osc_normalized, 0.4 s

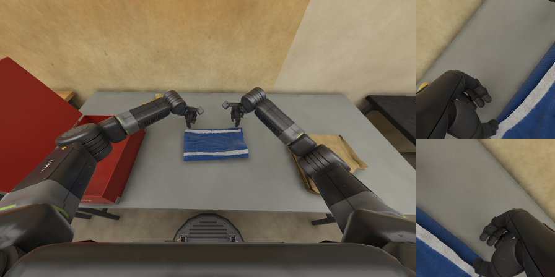R 594 -144 63, -11 -1 -99, 98 15 -11, 29, tips 15 25 124, 21 69 125, 4 69 125, -12 70 122, -28 71 110. L 596 92 47, -9 3 -100, -94 32 10, 29, tips 15 -25 124, 21 -69 125, 4 -69 125, -12 -69 121, -27 -71 109. Base. Head 0 52. Camera 81 0 600, 60 0 -80, 0 -100 0

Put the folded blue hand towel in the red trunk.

[0.012, 0.013, 0.024, -0.002, -0.035, -0.024, 0.40, 0.000, 0.000, 0.000, 0.000, 0.000, 0.000, 0.000, 0.000, 0.000, 0.000, 0.000, 0.000, 0.000, 0.000, 0.000, 0.008, -0.035, 0.111, -0.017, -0.006, -0.066, 0.39, 0.000, 0.000, 0.000, 0.000, 0.000, 0.000, 0.000, 0.000, 0.000, 0.000, 0.000, 0.000, 0.000, 0.000, 0.000, 0.000, 0.000, 0.000, 0.000, 0.000]
